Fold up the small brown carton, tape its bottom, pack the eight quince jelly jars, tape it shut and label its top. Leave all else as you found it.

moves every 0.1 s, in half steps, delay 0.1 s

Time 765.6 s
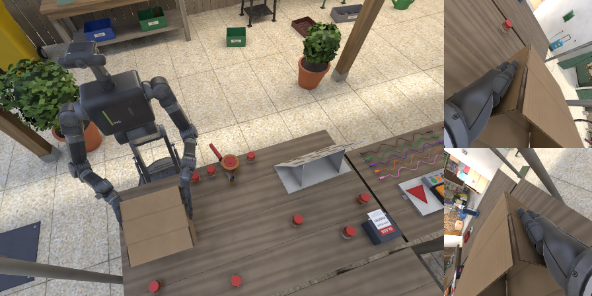C557 R386768330596526491478555419030t556604575i526644596m504654601r482645597l460623584e288775396 L427768343425526439436446555030t556396574i527356596m504346601r482354596l460375582e437779455

R522436495556494516500t501499500 L508436492555502518500i500502503m501503503r501503503l500502503
R522444495556494516500t500499500 L508448492555502520500r501503504l500502503
R522456493556494516500i500498503m500497504 L509458490553502519500m501503504
R523468491554494515500 L507468487553504519500r500504504
R523480491554494515500i500498502r500498502 L507480487553504519500m500503504e535420426
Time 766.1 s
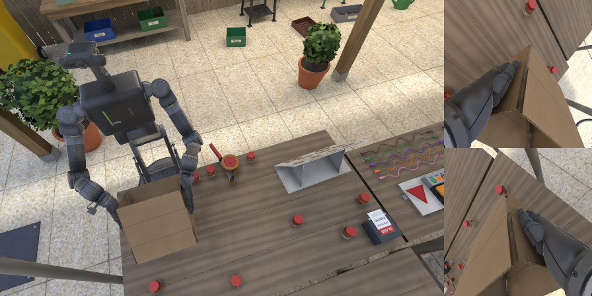C557 R390757327591540508469581451031t555603574i527644597m505654601r483645597l460623586e303761376 L431758341421540454446419522030t556397575i527356597m505346601r482355597l460377584e445764432

R523492489556494516500 L507490487555502520500i500501501l500501501e544412439
R525504492556494514500t501500500e558436457 L509504488554500522500r501504505e540414448
R527514490556496514500t500501500i499497503e545430458 L510514486554500522500t500499499m500503502r501504505e527412449
R525524492552496513500e538430462 L508526485551500521500i500502502l500501501e514420452
R520532493547498511500r500498503e538436470 L505532487543500519500m500504503r500504504e501428455
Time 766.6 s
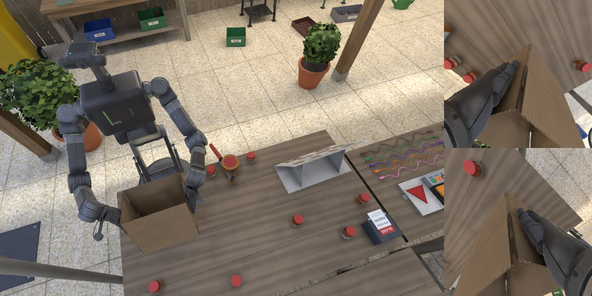C557 R394760324584545530456589491030t556604574i527644596m504654601r482645597l460623586e315746366 L435760338415545474459411481030t557396574i527356597m504346601r482355597l460377585e454743419

R516538496535498509500t499500501e533452481 L500538492533500516500t499500500m500503503l500501502e494444464
R513538499522500503500r500497503e519470490 L497538495518500511500t500500501m500502503l500500501e491468477
R509530504511500498500t500499501r500498502e509488496 L496530499509500506500t500500501m500501502r501504505e493488488
Rt501499501m500496505r500498502e505496497 L494514501m500502503
Rt500500501r500498503 Lt501501501m500504504
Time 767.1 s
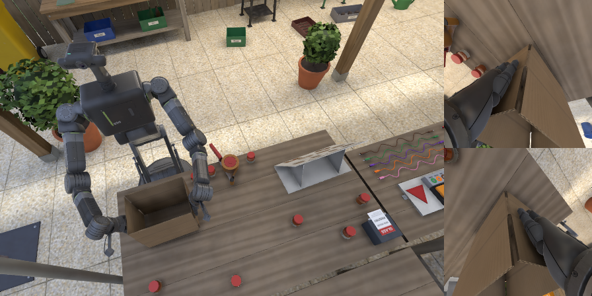C557 R396769323581543539451587506030t556604575i527644596m504654602r482645597l460623586e318739363 L436769337412544482464414465029t556396574i527357597m505346601r483355598l460377585e453735414

Ri500497504m500496504 Lt500500501l500500499
Rt500499500m500495505 Lr500503504
R507496504t501500500r500496504 Lt501500500l500501500
Rt501500500i500497503m500496504r500496504 Lt498499500m500503504r500502503l500500501
R496494501t499500500i500498502 L500494502t501500500r500503503l500501501
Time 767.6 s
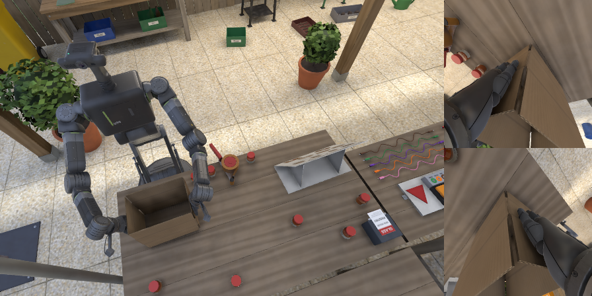C557 R395769323581544539451587506030t557603575i527643597m505653602r483644599l460623586e318739363 L436769337412544482464414465030t556396574i527357597m505347602r482355598l460377585e453735414

R479492495r500499501 L518492509m500504505r500504504l500500501
R463478491494500490500t499500500i499498502r500499500 L533478516487498503500m499503504r500502502
R456454493481500483500i499500500r500501498 L538454522473498502500t499500500i500499499m500499499
R461428499469500476500t499501500i500501498m500502497r500502498 L530428522459500500500m500497496r500496495e559520562
R472412505462500472500i501502498m500503496r500502498 L518412521452502501500e555514561
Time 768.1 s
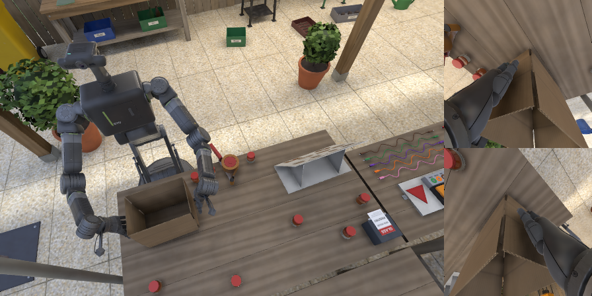C557 R388761321585539534460591495027t556604575i526642598m505650605r482644598l460623586e308742363 L443761340412540475465409479028t555396574i527357598m504349604r483360604l460377586e460738422

R482408508458500469500t501500500m500503497 L508408518449502500500r500496495l500500499
R486406507457498467500 L506406516447502499500m500499499
R486414505460498470500 L505412514449502498500r499496495l500501500
R486424505465498475500t499500500 L505424512457502500500l500501501
R489436503472500479500 L504436509465502500500l500498497
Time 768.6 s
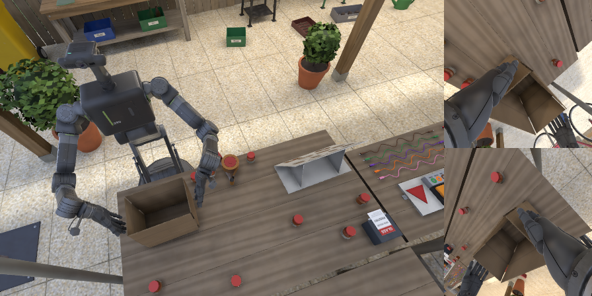C557 R385739322593527524483591463030t556604575i527643597m505653602r483645597l460623586e295745365 L445739343412528462463409519029t555396574i527357597m504347602r483359602l461380589e468742434

R491452504480500483500 L502452507473500502500
R495470503486500488500 L501470504484500500500
L499486504492500500500l499497496
hold
hold
